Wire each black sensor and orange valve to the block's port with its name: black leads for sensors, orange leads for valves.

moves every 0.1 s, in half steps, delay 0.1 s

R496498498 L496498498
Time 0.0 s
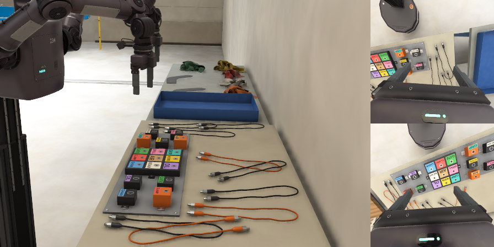C518 R465586622500600500532500595110e401508582 L464583748500600500532500595110e389499754

R496494498 L496494498
R496484498e504488506 L496482498e508486498
R496470498e504472504 L498468498e508470500
R496458498e504460506 L498456498e508458498
R496448498e502456508 L496448498e506454496
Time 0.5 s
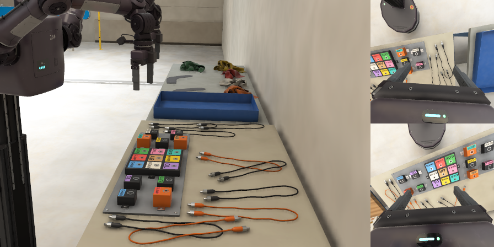C518 R465579622500600500532500595110e401503582 L464577748499600500532500595110e389493754

R496446498e500456510 L496444500e506454496
R496454498e502460508 L496452500e506458498
R496460498e504464506 L496460498e508460500
R498460498e504462506 L496460498e508460500
R498458498e502460506 L496458498e508460498
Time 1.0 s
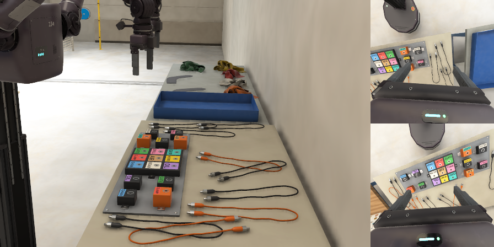C518 R465567622500600500532500595110e401490582 L464564748499600500532500595110e389481754

R496458498e502462506 L496458498e508460498
R494460498e504464506 L496460498e508462500
R494462498e504464504 L496460498e508462500
R496468500e506466504 L496468498e510464502
R496482500e506480504 L496482498e510476502
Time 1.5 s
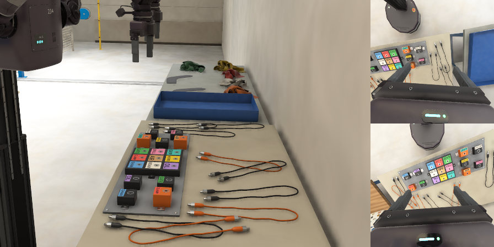C518 R465556622500600500532500595110e401479582 L464554748500600500532500595110e389470754

hold
hold
hold
hold
hold
E492496
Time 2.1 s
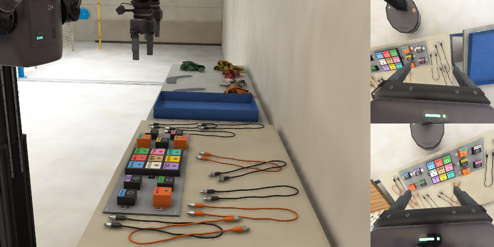C518 R465556622500600500532500595110e401479582 L464554748499600500532500595110e389469754

E470486
E446474
E432467
E441471
hold
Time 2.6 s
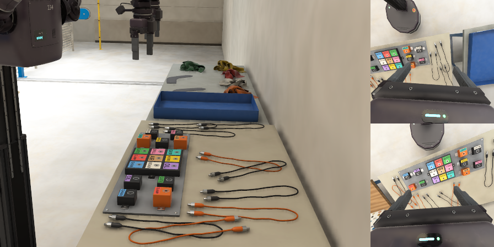C518 R465556622500600500532500595110e401479582 L464554748499600500532500595110e389469754

hold
R497498497
hold
hold
hold
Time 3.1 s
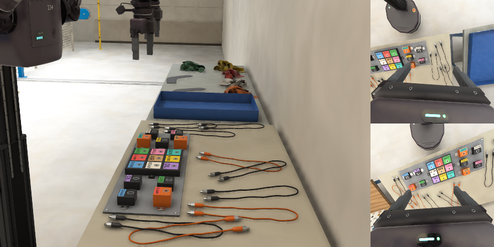C518 R465556622500600500532500595110e401479582 L464554748499600500532500595110e389469754

hold
B501500500
B505500502
B511500505
B518501508
B524501510
B529502512
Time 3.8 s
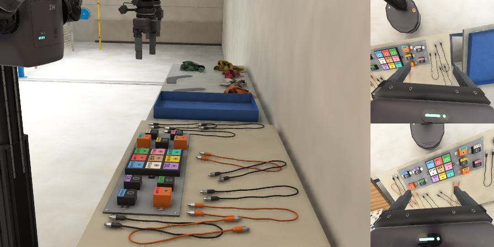C518 R472555623500600500530500595110e410479581 L468553749500600500530500595110e394469753

B533502515
B538502517
L494496500 B542502518
B544502519
B546503520
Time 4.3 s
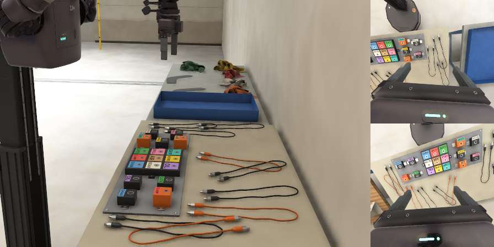C518 R493556626500600500524500597110e435479580 L482554751500600500524500597110e408469751

B548503521
B550503522
B549503522
L496498499 B548503521
B547502520
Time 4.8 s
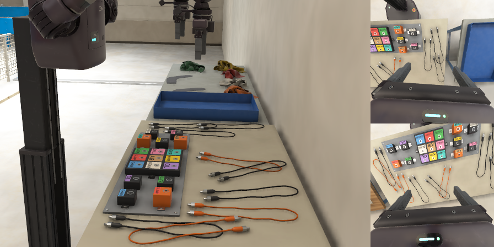C518 R524556632500600500515500599110e467479582 L502554756499600500515500599110e426469750

B544502519
B541502518
B537502516
B533502514
B528501512
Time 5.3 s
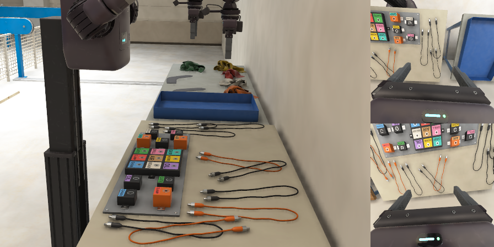C518 R544556638500600500509500600110e493478584 L514554761499600500509500600110e440469750

B523501510
B517501508
B511501505
hold
hold
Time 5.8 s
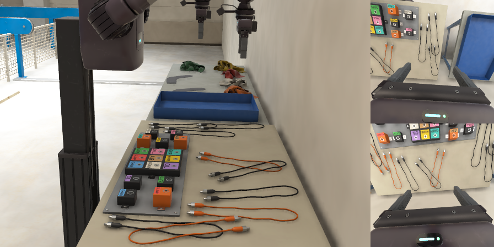C518 R554556642500600500506500600110e502478586 L521554763499600500506500600110e446469750

hold
hold
hold
hold
R500502496
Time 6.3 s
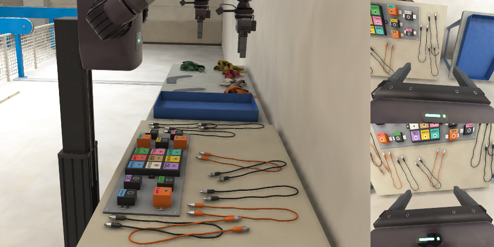C518 R553555642500600500506500600110e502479586 L520553763500600500506500600110e446469750

R499510486500500504500
R502530468502502508500
R509560443505506516500
R509590421505506524500
R504618400506508528500
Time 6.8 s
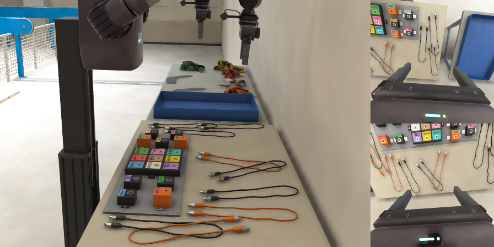C518 R556568631488599503509499600110e507486580 L520553763500600500506500600110e446469750

R489638384506510532500
R468650376506510534500
R446652371506510534500
R428644376504510532500
R419626387502508530500
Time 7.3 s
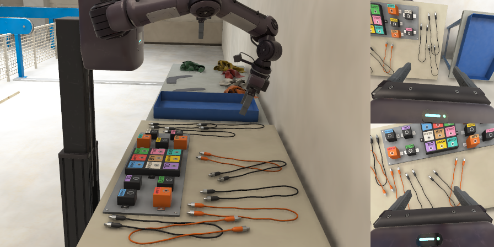C518 R549605601461591510519497598110e512511563 L521554763499600500506500600110e446469750

R422602405501506524500
R438574430501506518500
R459544456501504510500
R481516481
hold
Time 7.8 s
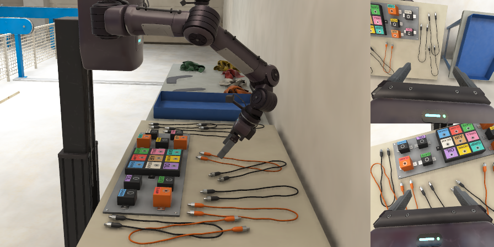C518 R533627581446583514524500597110e511523556 L520553763499600500506500600110e446469750

hold
hold
hold
hold
R496498498
R494498496
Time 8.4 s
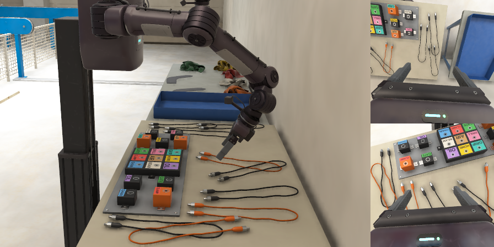C518 R533627581446583513524500597110e511523556 L520554763499600500506500600110e446469750

hold
hold
hold
R496530498500500502460
R496566498500500502460
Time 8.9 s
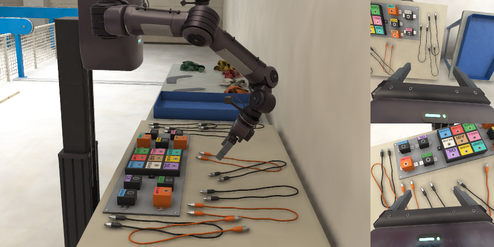C518 R532629581446583513524500597110e511525557 L520553763500600500506500600110e446469750

R496590500500500500460
R498598500
R496588498500500498460
R496568498500500498460
R496536498500498498462
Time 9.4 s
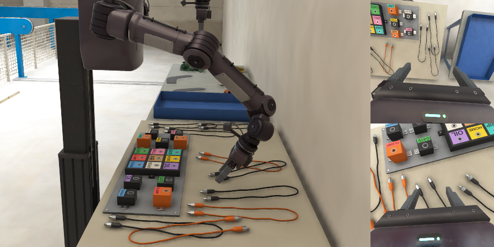C518 R532653581445582513524500597056e511544569 L521554763499600500506500600110e446469750

R496510498
hold
hold
R476510503500502500500
R456520509500504500500
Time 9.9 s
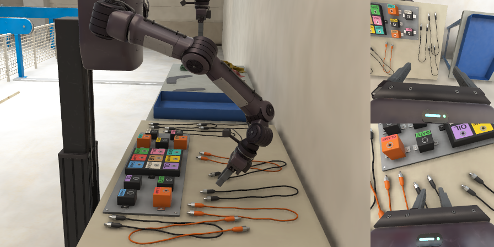C518 R531655582445583513524500597032e511545569 L520554763499600500506500600110e446469750

R456530507
R470534504e488532503
R482532503e489536519 L496498498
R492526502e491528523
R496514500e495516518
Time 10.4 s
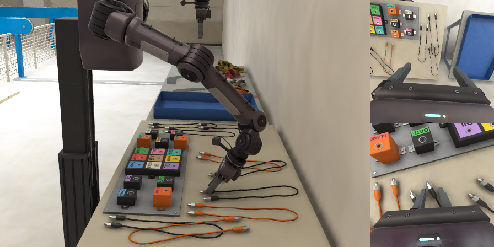C518 R524664583445583514525500597032e508552567 L520554763500600500506500600110e446469750

Re497506510
hold
R496498498500500498468
hold
hold
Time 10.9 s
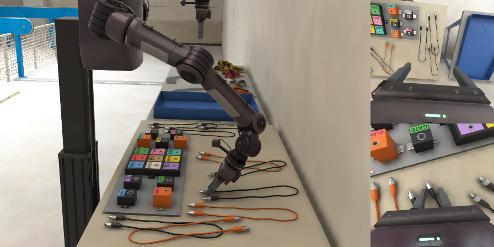C518 R524664583446583514525500597032e508552567 L520553763500600500506500600110e446469750

hold
hold
hold
hold
hold
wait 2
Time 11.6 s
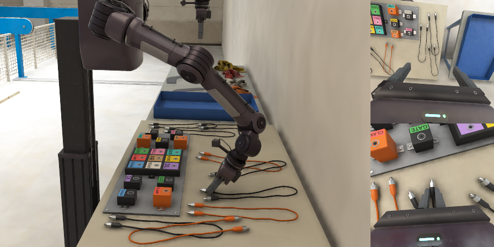C518 R524664583446583514525500597014e508552567 L520554763499600500506500600110e446469750

R494470498
R490442503502498500500
R481422515514490499500
R468420530528478496500
R466434534540466492500
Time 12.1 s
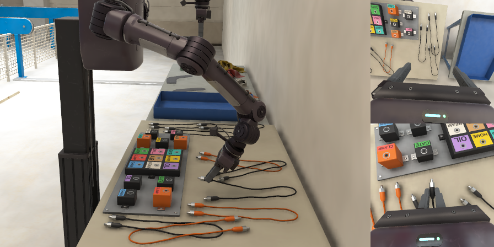C518 R521649587447583518516490598014e506540553 L520554763499600500506500600110e446469750

R466454534549458489500
R468468532553456485500
R472476530553456483500e482478469
R472480530553456479500
R474484528553458477500
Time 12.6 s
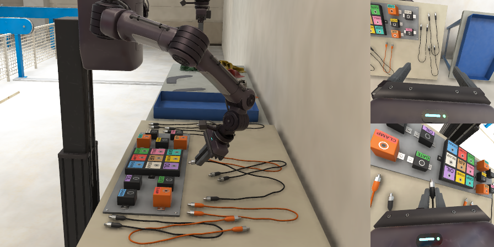C518 R512640597449578537468443576014e501534541 L520554763499600500506500600110e446469750

R472486528553460475500
R474488526552460473500
R474490526550460469500
R474492526550462467500
R474494528550464465500
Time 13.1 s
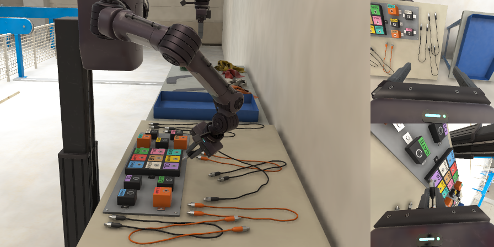C518 R505637605453570554429433524014e495533534 L520553763499600500506500600110e446469750

R474494528550464463500
R474496528548466459500
R474498526547468457500
R472502528547468455500
R472504528545470453500e475528486
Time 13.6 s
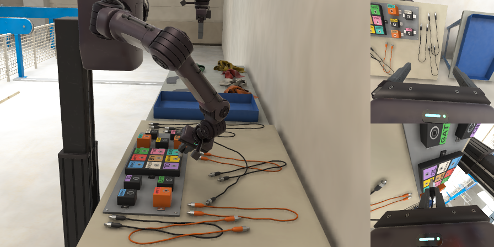C518 R498637613459559569409468473014e490536529 L520553763499600500506500600110e446469750

R472508530541474453500e477532489
R472514528537476458500e488528499
R476524526526484470500
R481532519513492485500
R489528511
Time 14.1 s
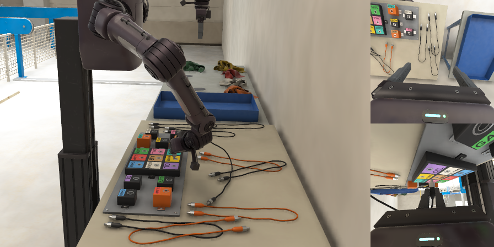C518 R493643620462552577411501455014e487544529 L520553763500600500506500600110e446469750

R496522502
R498514498
R498510498
hold
hold
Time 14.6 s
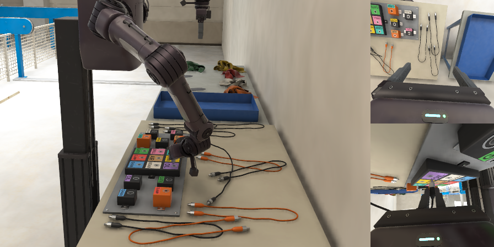C518 R492647620463552577411501455014e487546531 L520553763499600500506500600110e446469750

R498500498
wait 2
R500502498502500498500
R502504498504500498500
R500504498
R500504498
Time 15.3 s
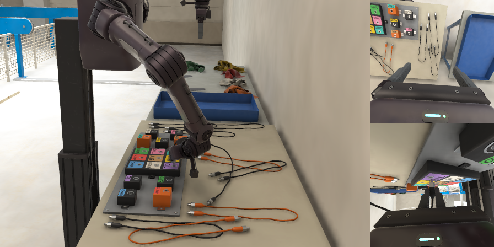C518 R493648620463551578411503455014e487547531 L520553763499600500506500600110e446469750

R498506498
R498508500502500500500
R498508498504500502500
R498510496506500502500
R498508496
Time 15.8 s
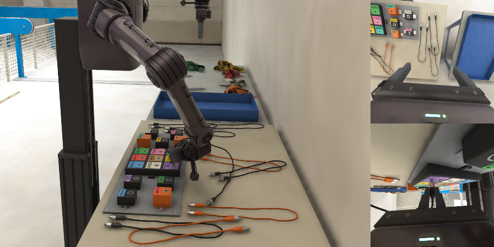C518 R493649620463548579411504455014e488549532 L520553763500600500506500600110e446469750

hold
hold
R496510498
R496514498
R496516498
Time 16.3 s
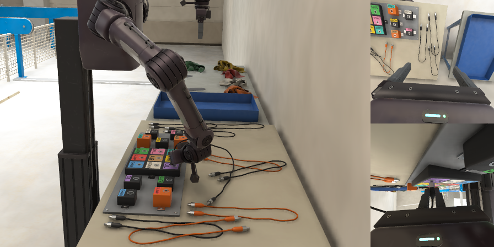C518 R493650620462547580411504455014e488550533 L520553763500600500506500600110e446469750

R494520498
R494522500
R494522500
hold
hold
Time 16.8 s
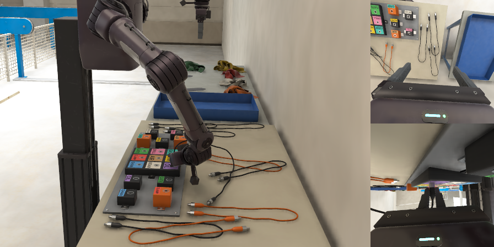C518 R493651620462546580411504455014e488552534 L520553763500600500506500600110e447469750

R496508496492502497500
R496500496488502495500
R496498494
hold
R498498494
